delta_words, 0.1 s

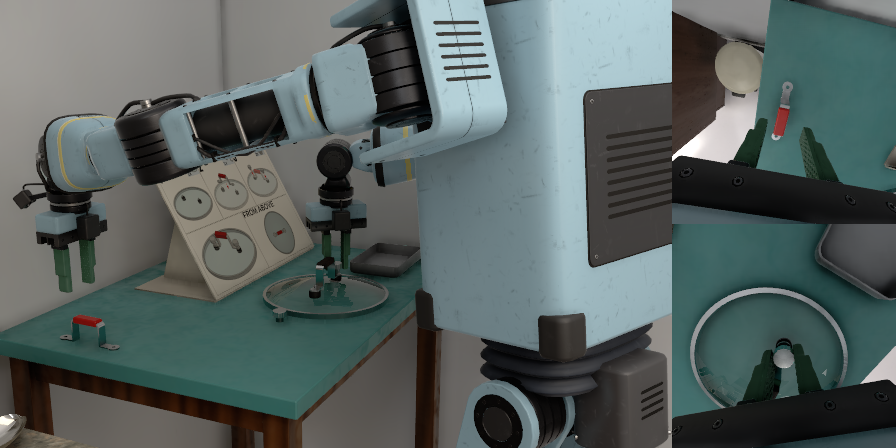R -1 473 1575, 0 100 1, 96 0 28, 23. L -426 419 1305, 0 100 1, 45 -1 89, 41. Base. Camera 528, 0 24 97, 100 0 0

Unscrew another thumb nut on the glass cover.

R up 1 cw 6 close 8 L right 0 B500500500
